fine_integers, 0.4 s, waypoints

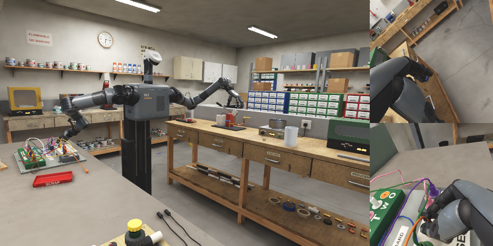R -429 -469 78, 11 -73 -67, -99 0 -16, 0, tips 20 34 124, 24 51 124, 6 44 65, -13 42 58. L 337 639 354, 0 0 -100, -100 0 0, 96, tips 17 13 122, 29 -106 123, 6 -107 125, -18 -107 121. Base. Camera 1330 -830 503, -72 67 -17, 68 73 2
-42852,-46859,7798,17185,-18417,9194,0,1961,3373,12402,2389,5147,12393,560,4381,6532,-1341,4150,5782,33677,63932,35391,22173,-22178,-2,9600,1684,1264,12196,2906,-10597,12349,560,-10689,12459,-1799,-10703,12099,0,0,0

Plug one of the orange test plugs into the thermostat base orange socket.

-43136,-47109,7493,17213,-18517,9214,20,1771,4876,11932,2300,4135,11936,560,4429,6449,-1332,4192,5696,33235,63555,35787,22211,-22215,4,9600,1684,1264,12196,2906,-10597,12349,560,-10689,12459,-1799,-10703,12099,-3,0,-7
